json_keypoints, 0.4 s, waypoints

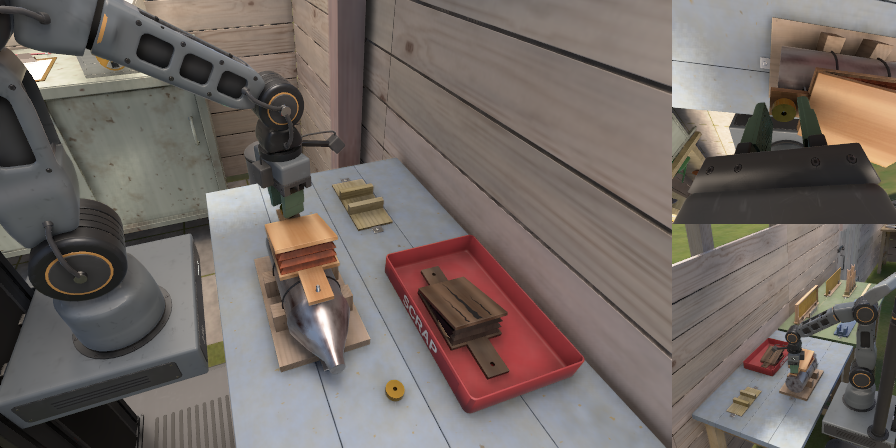R 375 50 164, 0 0 -100, 31 -95 0, 34. Camera 290 -488 564, 24 73 -64, 95 -32 -1
{"arm": {"points": [374.6, 49.6, 284.4, 366.4, 75.2, 164.4, 383.0, 24.1, 164.4]}}

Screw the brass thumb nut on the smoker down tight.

{"arm": {"points": [374.5, 49.6, 284.7, 364.6, 74.1, 164.7, 384.8, 25.3, 164.7]}}
